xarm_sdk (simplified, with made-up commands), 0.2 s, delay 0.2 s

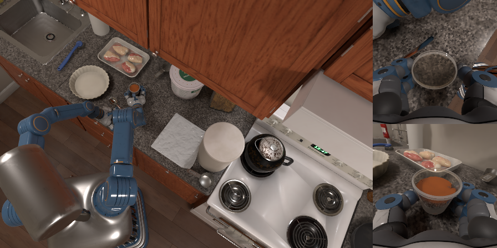R 675 -297 42, 98 -1 -19, 0 -100 7, 46, tips 0 -34 115, 15 36 117, -16 32 117. L 502 -167 35, -8 -64 -76, -99 12 0, 63, tips 0 44 115, 15 -42 117, -15 -42 117. Camera -145 -278 1534, 34 -18 -92, -20 -97 11
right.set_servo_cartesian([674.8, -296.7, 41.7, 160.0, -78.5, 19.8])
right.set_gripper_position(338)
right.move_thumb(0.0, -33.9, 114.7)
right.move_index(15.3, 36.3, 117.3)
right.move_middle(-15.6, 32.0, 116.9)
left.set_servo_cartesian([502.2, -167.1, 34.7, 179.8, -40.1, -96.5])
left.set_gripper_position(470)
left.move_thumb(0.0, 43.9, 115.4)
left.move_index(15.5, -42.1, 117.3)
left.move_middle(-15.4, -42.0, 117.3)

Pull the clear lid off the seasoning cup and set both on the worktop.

right.set_servo_cartesian([674.2, -296.2, 24.9, 159.9, -78.5, 19.9])
right.set_gripper_position(227)
right.move_thumb(0.0, -13.7, 106.3)
right.move_index(14.9, 16.1, 110.9)
right.move_middle(-15.5, 15.9, 111.4)
left.set_servo_cartesian([502.0, -166.5, 30.1, 179.8, -40.0, -96.5])
left.set_gripper_position(360)
left.move_thumb(0.0, 22.9, 109.8)
left.move_index(9.1, -24.0, 112.8)
left.move_middle(-9.6, -23.9, 113.3)
